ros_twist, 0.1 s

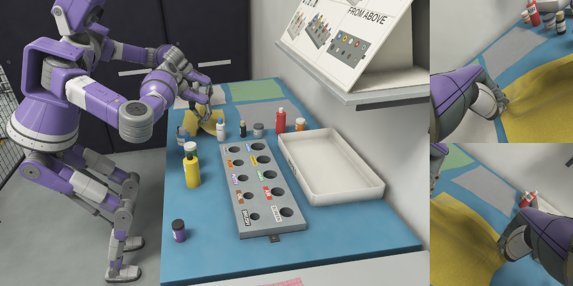R 497 -92 63, 0 0 -100, 100 -6 0, 0, tips 14 47 120, 17 58 125, 3 54 124, -13 52 121. L 522 89 60, 0 1 -100, -100 5 0, 0, tips 13 -42 122, 22 -51 126, 5 -53 124, -12 -47 122. Base. Camera 482 -1158 597, 5 85 -52, 99 -10 -8

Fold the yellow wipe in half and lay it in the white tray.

right_twist: {linear: {x: 0.005, y: 0.004, z: 0.091}, angular: {x: -0.02, y: -0.05, z: -0.01}}
right_gripper: {position: 0.000}
right_thumb: {thumb_x: 0.000, thumb_y: 0.000, thumb_z: 0.000}
right_index: {index_x: 0.000, index_y: 0.000, index_z: 0.000}
right_middle: {middle_x: 0.000, middle_y: 0.000, middle_z: 0.000}
right_ring: {ring_x: 0.000, ring_y: 0.000, ring_z: 0.000}
left_twist: {linear: {x: -0.004, y: -0.001, z: 0.096}, angular: {x: 0.02, y: -0.04, z: 0.05}}
left_gripper: {position: 0.000}
left_thumb: {thumb_x: 0.000, thumb_y: 0.000, thumb_z: 0.000}
left_index: {index_x: 0.000, index_y: 0.000, index_z: 0.000}
left_middle: {middle_x: 0.000, middle_y: 0.000, middle_z: 0.000}
left_ring: {ring_x: 0.000, ring_y: 0.000, ring_z: 0.000}
cmd_vel: {linear: {x: 0.000, y: 0.000}, angular: {z: 0.00}}
